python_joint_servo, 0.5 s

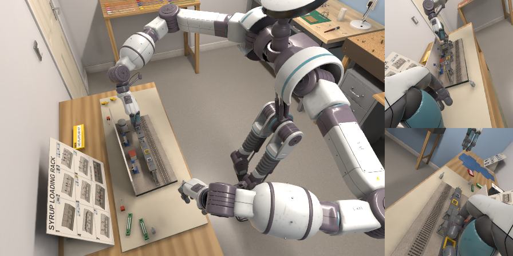R joints 100 48 -101 92 119 -56 -61, 679 -165 1003, 0 -3 -100, -4 100 -3, 8, tips 24 37 133, 27 75 136, 8 55 78. L joints 39 79 -25 112 105 -66 -43, 541 400 1082, 0 0 -100, -42 91 0, 51, tips 22 -22 153, 30 -93 155, 6 -94 155. Torso joints 543. Base. Camera 687 809 1958, -21 -64 -74, -95 31 -1
right.servo_j([1.738, 0.841, -1.758, 1.599, 2.070, -0.980, -1.073])
right.gripper.move(0.008)
right.move_thumb(0.024, 0.037, 0.133)
right.move_index(0.027, 0.075, 0.136)
right.move_middle(0.008, 0.055, 0.078)
left.servo_j([0.675, 1.381, -0.444, 1.956, 1.841, -1.151, -0.751])
left.gripper.move(0.051)
left.move_thumb(0.022, -0.022, 0.153)
left.move_index(0.030, -0.093, 0.155)
left.move_middle(0.006, -0.094, 0.155)
torso.move(0.543)
base.move(0.000, 0.000, 0.000)

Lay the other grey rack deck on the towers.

right.servo_j([1.717, 0.827, -1.773, 1.575, 2.080, -0.974, -1.118])
right.gripper.move(0.000)
right.move_thumb(0.025, 0.043, 0.131)
right.move_index(0.028, 0.070, 0.133)
